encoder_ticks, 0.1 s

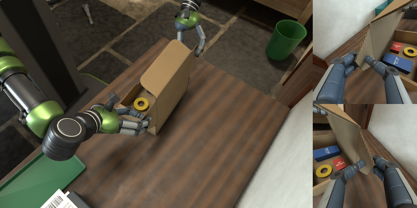R joints 13 15 65 54 -96 -13, 618 -142 168, 62 64 -47, 79 -53 32, 0, tips 0 -8 144, 12 8 146, -12 8 146. L joints 15 16 64 53 -98 -15, 618 165 168, 62 -64 -46, -79 -53 -32, 0, tips 0 7 144, 12 -9 146, -12 -9 146. Torso joints 783. Base. Camera 799 -376 745, -27 44 -86, 85 53 1
2191,2217,2790,2659,952,1901,0,0,-8,144,12,8,146,-12,8,146,2223,2229,2774,2650,928,1877,0,0,7,144,12,-9,146,-12,-9,146,783,0,0,2048

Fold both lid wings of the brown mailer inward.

2178,2147,2881,2705,1003,2048,0,0,11,134,12,-7,138,-12,-8,138,2212,2157,2869,2701,975,2035,0,0,-11,135,12,6,139,-12,5,140,783,0,0,2048
